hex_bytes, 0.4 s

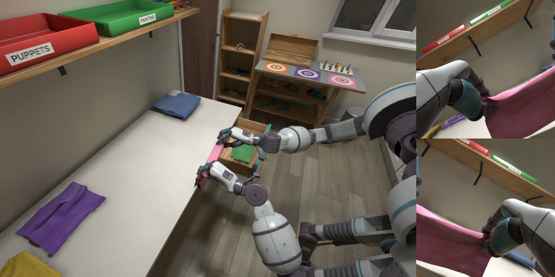R 94 711 732, -72 67 19, -61 -74 28, 2, tips 22 45 154, 31 68 156, 5 66 155. L 7 709 532, -63 66 40, 62 74 -26, 1, tips 22 -41 154, 31 -64 154, 6 -62 155. Base. Camera 1649, 3 68 73, 100 -4 0

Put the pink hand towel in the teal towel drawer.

800800800800800800FFF800800800800800800800800800800800800800800800FFF8008008008008008008008008007AE48A7FE
